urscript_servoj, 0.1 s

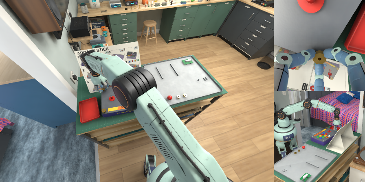R joints -49 57 50 -5 68 -54, 434 508 77, 0 1 -100, -24 97 1, 19, tips 0 -17 146, 15 9 146, -16 9 145. Torso joints 284. Base. Camera 43 219 673, 56 7 -83, 13 -99 0
servoj([-0.8468, 0.9958, 0.8740, -0.0955, 1.1858, -0.9361])
rq_move(220)
set_thumb([0.000, -0.017, 0.146])
set_index([0.015, 0.009, 0.146])
set_middle([-0.016, 0.009, 0.145])
set_torso([0.284])
set_base([0.000, 0.000, 0.0000])

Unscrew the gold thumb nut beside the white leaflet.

servoj([-0.8483, 0.9995, 0.8633, -0.0993, 1.1991, -1.4645])
rq_move(247)
set_thumb([0.000, -0.005, 0.141])
set_index([0.001, 0.000, 0.138])
set_middle([-0.002, 0.001, 0.138])
